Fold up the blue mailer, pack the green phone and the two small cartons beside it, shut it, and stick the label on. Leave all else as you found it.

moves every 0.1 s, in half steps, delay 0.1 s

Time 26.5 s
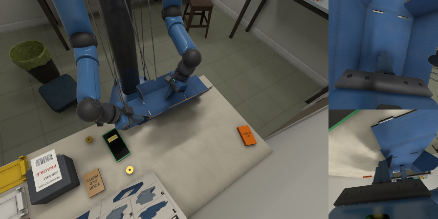C560 R488654325561575524464500593000e428608387 L516663358465591479450501587000e518609448

R553494552499522507500
R562504534499520507500
R565512514499518507500
R559518497501514506500
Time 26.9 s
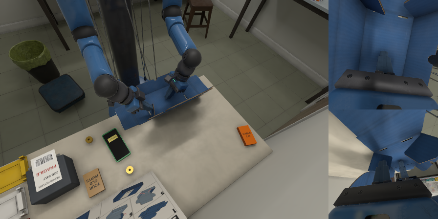C560 R498652337559580512480501598000e425610399 L516663358465591479450501587000e518609448

R546520486500510504500
R527514487499506503500
hold
hold
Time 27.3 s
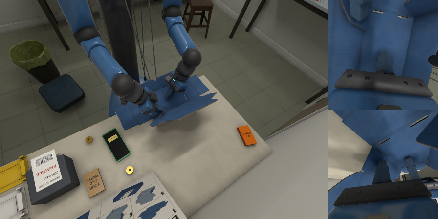C560 R507655335557582507488501599000e428609396 L516663358465591479450501587000e518609448

R502502499
hold
hold
hold
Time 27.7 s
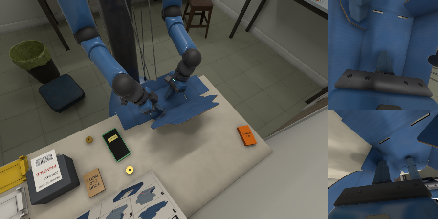C560 R508655335557582506488501599000e428609396 L516663358465591479450501587000e518609448

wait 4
R491498500502498499500 L499518503502500504500
R468486507501492497500 L499518503496500511500
R445480505501486493500 L502516504491500518500
R428484485502480490500 L502516504490500521500
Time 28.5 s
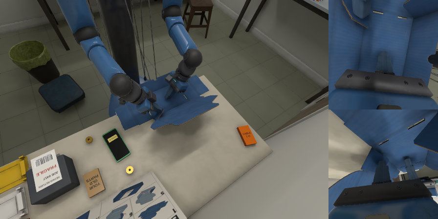C560 R505654336558581508485500599000e426610398 L516662358462589477450501587000e518609449

R429480475501478493500 L502516504492500520500
R457454490498484501500 L502516504492500520500
R491440518489486514500 L502516504491500518500
R524458548477480530500 L502516504489500519500
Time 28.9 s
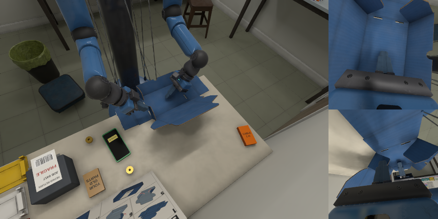C560 R491647334560579516472502596000e425610398 L516662359448580470450501587000e518609451

R547482566471474537500 L502516504492500515500
R553502565473476536500 L501518502497500508500
R551524553478482527500
R547556539488490515500
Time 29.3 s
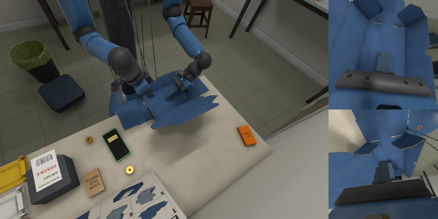C560 R498641347536593507455511589000e426610399 L516662359439571464450501587000e519609451

R538580526
R523590511500498500500
R510582502 L499514503
R504560498 L499502503
